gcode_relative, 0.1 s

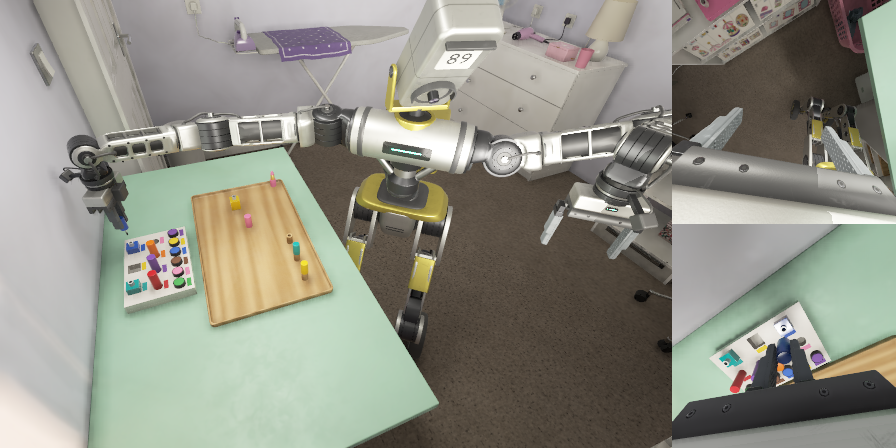R 392 -681 138, 0 1 -100, -93 -37 0, 19. L 282 372 297, 0 0 -100, 0 -100 0, 110. Base. Camera 901 56 781, -71 -21 -67, -30 95 3

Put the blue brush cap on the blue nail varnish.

T1 G91 G1 X-0.3 Y0.6 Z-6.4 A0.0 B0.0 C0.0 S0.2
